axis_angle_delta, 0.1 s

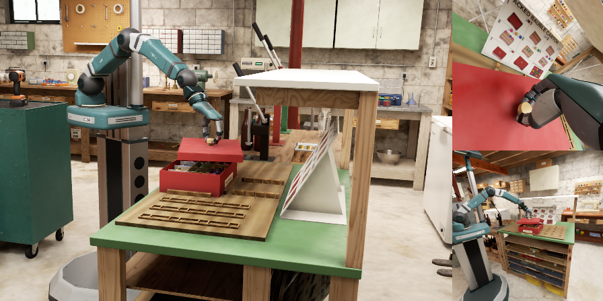R 34 724 1011, 0 0 -100, -1 100 0, 22, tips 14 26 125, 21 62 126, 4 64 125. Base. Camera 1221 1827 1308, -74 -64 -20, -66 75 3

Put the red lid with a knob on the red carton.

position: 0.1 0.0 0.0; gripper: 0.7; thumb: 0.1 1.5 -0.4; index: -0.1 -1.1 -0.3; middle: 0.0 -0.5 -0.2
base: -4.5 0.2 -4.7
